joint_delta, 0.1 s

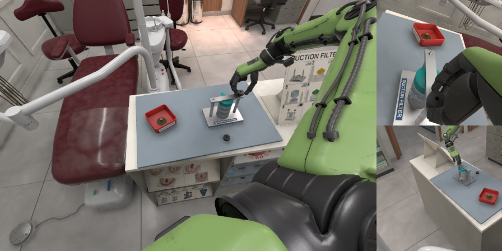R joints -51 116 66 63 83, 440 -490 155, -14 13 -98, 65 76 1, 25, tips 15 25 124, 24 66 126, 6 65 125, -10 42 56. Torso joints 679. Base. Camera 112 -39 624, 50 -30 -81, -52 -86 0

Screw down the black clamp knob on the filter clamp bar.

R465541473560348509t500496500i500507500m500507500r500499505 B500500500
